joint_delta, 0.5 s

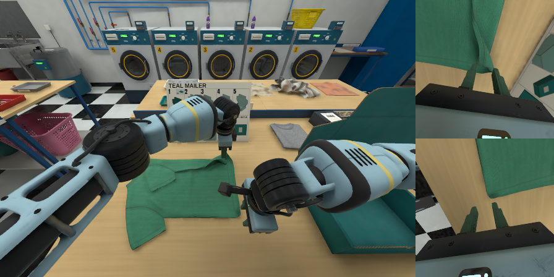R joints 111 38 -95 137 -105 84 10, 340 -111 82, 10 7 -99, 100 0 10, 33. L joints 111 -8 -92 47 -93 82 -35, 594 -67 75, 5 -4 -100, 100 -1 5, 34. Torso joints 420. Base. Head 0 42. Camera 190 0 514, 74 0 -67, 0 -100 0

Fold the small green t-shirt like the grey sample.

L470505484515483472515504 B500500500
